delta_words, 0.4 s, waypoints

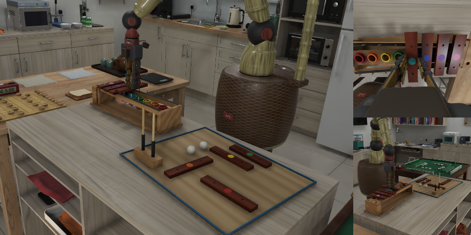R -182 454 1485, 0 100 1, -75 -1 66, 33. Base. Camera 607, 2 38 92, 100 -5 0

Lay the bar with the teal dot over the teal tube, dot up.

R down 20 close 33 B500500500
